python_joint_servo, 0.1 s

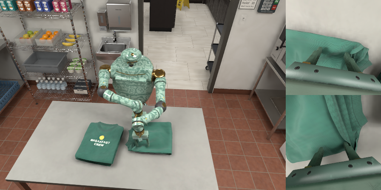R joints 108 -9 -98 72 -105 86 54, 483 150 48, -1 19 -98, 1 -98 -19, 65. L joints 85 13 -52 58 91 -134 -99, 677 191 46, 14 19 -97, 3 -98 -19, 72. Torso joints 224. Base. Camera 1528 336 1297, -74 -12 -66, -16 99 0
right.servo_j([1.888, -0.154, -1.715, 1.255, -1.837, 1.505, 0.938])
right.gripper.move(0.065)
left.servo_j([1.483, 0.222, -0.909, 1.011, 1.589, -2.338, -1.733])
left.gripper.move(0.072)
torso.move(0.224)
base.move(0.000, 0.000, 0.000)

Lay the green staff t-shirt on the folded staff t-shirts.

right.servo_j([1.898, -0.115, -1.718, 1.299, -1.838, 1.509, 0.941])
left.servo_j([1.496, 0.185, -0.916, 0.983, 1.583, -2.335, -1.721])
